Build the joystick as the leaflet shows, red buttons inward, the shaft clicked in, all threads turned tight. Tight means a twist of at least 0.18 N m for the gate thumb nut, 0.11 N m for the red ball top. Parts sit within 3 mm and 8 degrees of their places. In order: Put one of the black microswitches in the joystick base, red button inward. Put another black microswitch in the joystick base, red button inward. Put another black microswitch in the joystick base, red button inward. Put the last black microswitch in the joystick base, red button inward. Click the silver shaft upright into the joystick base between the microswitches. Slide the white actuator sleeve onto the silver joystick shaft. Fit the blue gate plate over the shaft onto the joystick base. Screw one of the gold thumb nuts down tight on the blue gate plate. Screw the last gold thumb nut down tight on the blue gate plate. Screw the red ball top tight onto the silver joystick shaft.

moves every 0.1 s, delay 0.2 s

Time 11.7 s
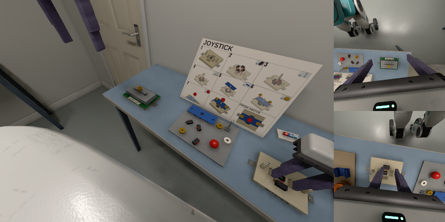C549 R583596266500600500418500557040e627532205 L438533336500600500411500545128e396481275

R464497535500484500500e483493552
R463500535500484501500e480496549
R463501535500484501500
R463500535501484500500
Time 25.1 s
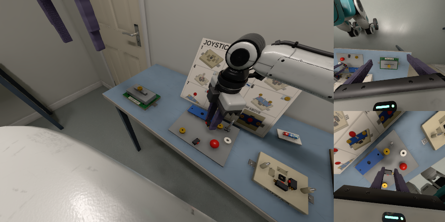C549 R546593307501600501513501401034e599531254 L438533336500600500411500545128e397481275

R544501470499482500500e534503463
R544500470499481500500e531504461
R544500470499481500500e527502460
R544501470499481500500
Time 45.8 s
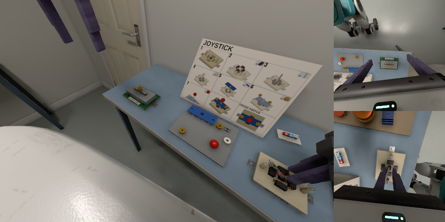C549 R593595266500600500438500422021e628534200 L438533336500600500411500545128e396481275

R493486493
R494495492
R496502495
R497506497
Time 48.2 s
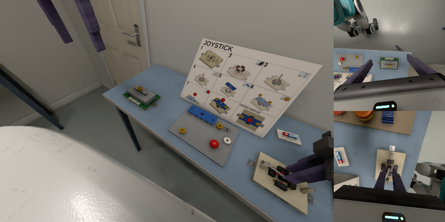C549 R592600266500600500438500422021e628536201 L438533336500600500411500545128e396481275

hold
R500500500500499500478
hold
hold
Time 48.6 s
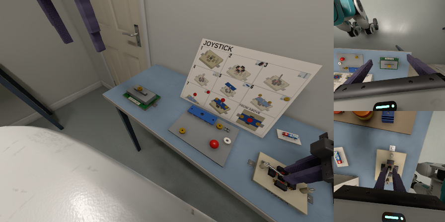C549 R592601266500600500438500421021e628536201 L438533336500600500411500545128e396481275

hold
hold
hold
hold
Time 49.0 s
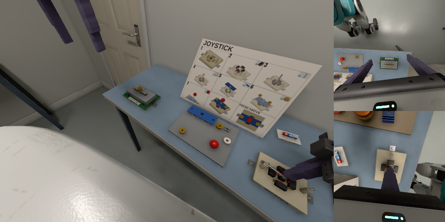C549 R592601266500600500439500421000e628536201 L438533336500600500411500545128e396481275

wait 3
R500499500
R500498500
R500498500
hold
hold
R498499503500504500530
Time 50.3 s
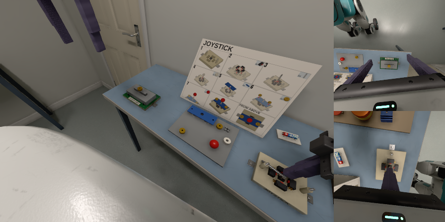C549 R591599268500600500433500426003e628535204 L438533336500600500411500545128e396481275

R497498505500507500500
R498499502
R499500501500501500500
R500500500
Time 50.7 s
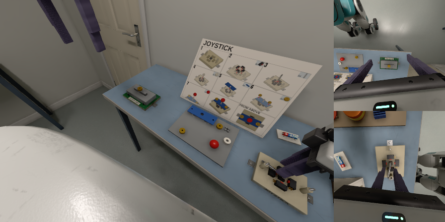C549 R589599271500600500423500436030e627535207 L438533336500600500411500545128e396481275

hold
hold
hold
R500501500496500496490
R500502499492500493500
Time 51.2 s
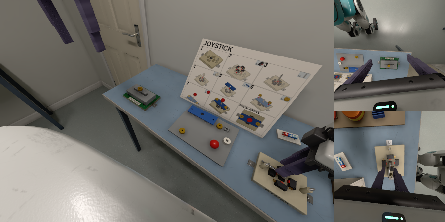C549 R589599271500600500423500436030e627535207 L438533336500600500411500545128e396481275

R500503500488500490500
R501503499485500488500e486492543
R501502499485500487500e482485544
R500501499485500487500e478480543
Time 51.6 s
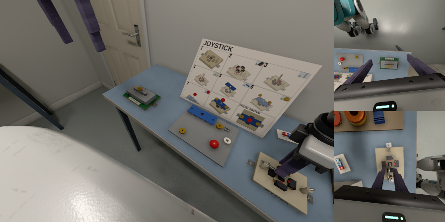C549 R589600271514597483423499436019e623533221 L438533336500600500411500545128e396481275

R500501499485500487500e475478541
R501502499486500488500e473480537
R500504499490500491500
R500507500494500495500e487496516
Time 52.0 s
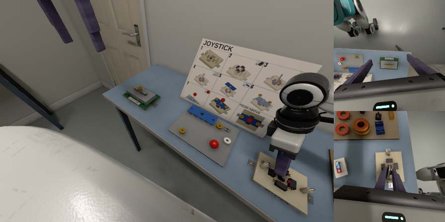C549 R589600270532587461423500436020e613524239 L438533336500600500411500545128e396481275

R500509500e492496509
R500507501500500500480e496497504
R499504500e499499501
Re500500500
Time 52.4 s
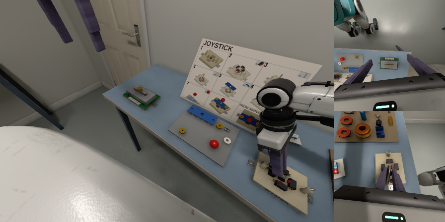C549 R589603270536583457423500436020e609523244 L438533336500600500411500545128e396481275

R500500500
hold
hold
R500494500e498493500
R501488500e498486498
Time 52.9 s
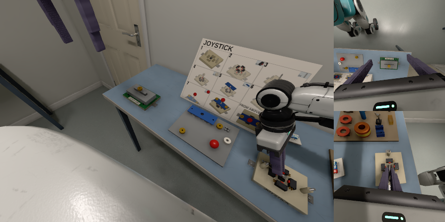C549 R589604270536583457423500436008e609523244 L438533336500600500411500545128e396481275

R501485500504501503500e504481488
R501485498508502507500e513483476
R502487497513503511500
R501490496517503513500
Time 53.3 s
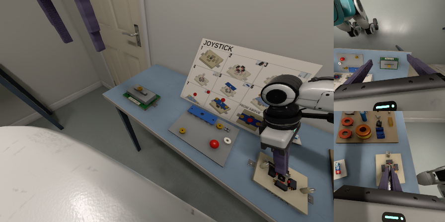C549 R590599270533586460422500437008e611516238 L438533336500600500411500545128e397481275

R501494496518504513500
R502497497518504513500
R502499498518504514500
R502500497518504513500
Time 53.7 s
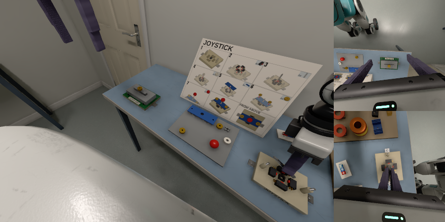C549 R590595269514598482419501441008e623517216 L438533336500600500411500545128e396481275

R502500498519504513500
R501500498519503512500
R501500498519504512500
R501500497519504512500
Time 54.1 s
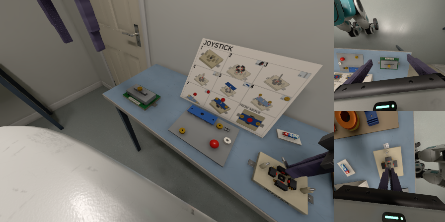C549 R591595268493599511416500446008e628526189 L438533336500600500411500545128e396481275

R502500498520504512500
R502500498520503511500
R501500498520503511500
R501499498520504511500
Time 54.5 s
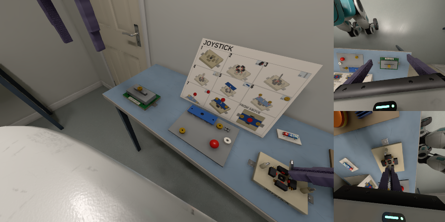C549 R591595267478589540413500451008e622537164 L438533336500600500411500545128e396481275

R501500498520504511500
R501501499519504510500
R502504499516503507500
R502508499511502504500e486511486
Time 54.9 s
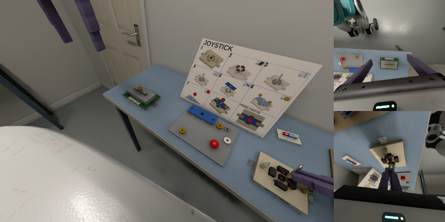C549 R592595266467568566410500456008e611543145 L438533336500600500411500545128e396481275

R501510500505501502500
R500509500
R499506499500500500500
hold
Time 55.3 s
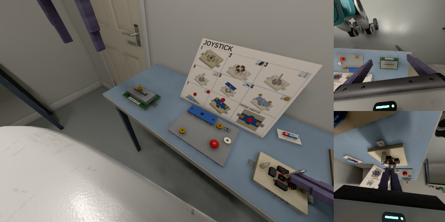C549 R593598266466556575409500458008e608546142 L438533336500600500411500545128e396481275

R500500500
hold
hold
hold
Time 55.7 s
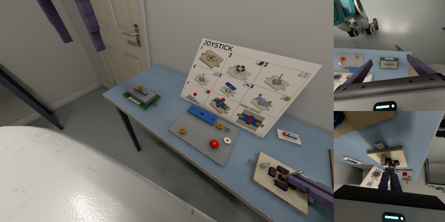C549 R592599266466556575409500458008e608546142 L438533336500600500411500545128e396481275

R499502500
R499505500
R500505500
R500504500
hold
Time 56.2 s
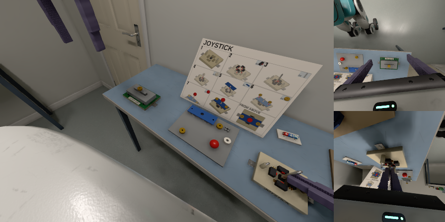C549 R592600266466556575409500458008e608546142 L438533336500600500411500545128e396481275

R500501500
hold
hold
hold
R500502500
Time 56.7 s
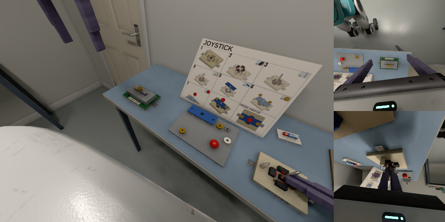C549 R592601266466556575409500458008e608546142 L438533336500600500411500545128e396481275

R500504500
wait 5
R500499500
R500498500500500500510
R500498500500500500506
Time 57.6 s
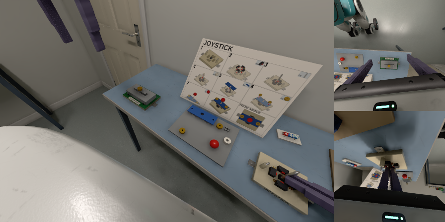C549 R592602266466556575409500458008e608546142 L438533336500600500411500545128e396481275

hold
hold
hold
hold
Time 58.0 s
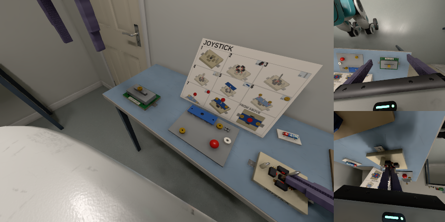C549 R592601266466556575409500458010e608546142 L438533336500600500411500545128e396481275

R500500501499500500508
R499500501495500498500
R499499500490499495500
R499498500485499493500
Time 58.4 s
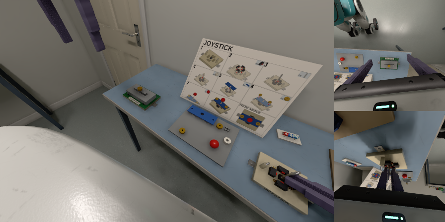C549 R592602266466558574409500458016e609545143 L438533336500600500411500545128e396481275

R500498501482500492500
R501498501481501491500
R500498501480500491500
R500499501480500491500
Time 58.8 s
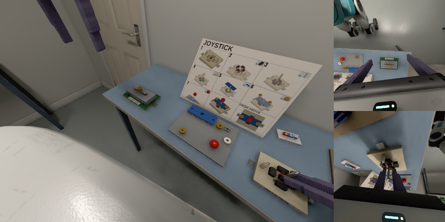C549 R592601266473576559409500458022e617540154 L438533336500600500411500545128e396481275

R501499501481501491500
R500500500481501491500
R500500500481500491500e512480554
R500500500481500492500
